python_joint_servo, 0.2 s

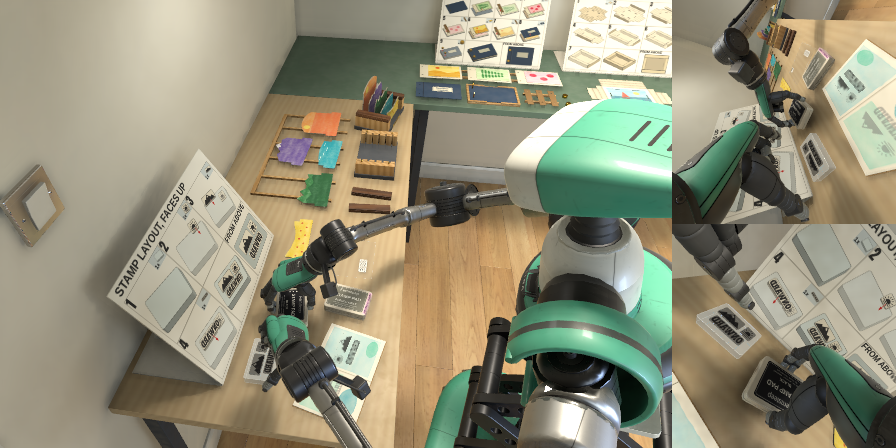R joints 74 6 -62 83 30 -79 39, 593 104 33, 0 -2 -100, 92 40 0, 64, tips 15 8 124, 24 86 125, 7 87 125, -10 42 56, -22 42 51. L joints 79 85 -65 120 96 -40 -53, 542 263 115, 53 9 -85, -28 96 -8, 71, tips 15 12 123, 15 -105 124, 6 -44 74, -10 -40 66, -21 -39 59. Torso joints 144. Base. Camera 262 630 878, 28 -66 -70, -92 -39 0
right.servo_j([1.286, 0.098, -1.078, 1.454, 0.526, -1.383, 0.681])
right.gripper.move(0.064)
right.move_thumb(0.015, 0.008, 0.124)
right.move_index(0.024, 0.086, 0.125)
right.move_middle(0.007, 0.087, 0.125)
right.move_ring(-0.010, 0.042, 0.056)
right.move_little(-0.022, 0.042, 0.051)
left.servo_j([1.382, 1.492, -1.132, 2.096, 1.675, -0.697, -0.928])
left.gripper.move(0.071)
left.move_thumb(0.015, 0.012, 0.123)
left.move_index(0.015, -0.105, 0.124)
left.move_middle(0.006, -0.044, 0.074)
left.move_ring(-0.010, -0.040, 0.066)
left.move_little(-0.021, -0.039, 0.059)
torso.move(0.144)
base.move(0.000, 0.000, 0.000)

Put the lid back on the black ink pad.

right.servo_j([1.299, 0.049, -1.078, 1.361, 0.476, -1.373, 0.741])
right.gripper.move(0.049)
right.move_thumb(0.018, 0.045, 0.117)
right.move_index(0.022, 0.068, 0.123)
right.move_middle(0.006, 0.069, 0.122)
right.move_ring(-0.011, 0.043, 0.056)
right.move_little(-0.021, 0.042, 0.051)
left.move_index(0.015, -0.106, 0.124)
left.move_middle(0.006, -0.043, 0.073)
